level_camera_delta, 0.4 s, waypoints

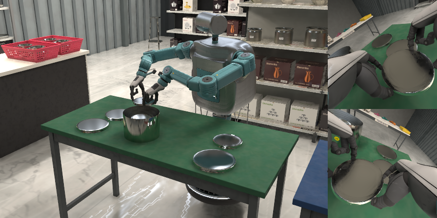R -163 718 2049, 16 96 -21, -79 0 -61, 43, tips 11 7 124, 14 86 125, 6 44 65. L -90 719 1955, -17 96 21, 78 0 62, 41, tips 11 -8 124, 14 -85 125, 6 -45 65. Base. Camera 803, 0 36 93, 100 1 0

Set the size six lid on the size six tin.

R504426399499499499485t503504500i502495500m500500500 L500425404501501500485t504493500i502506500m500500500
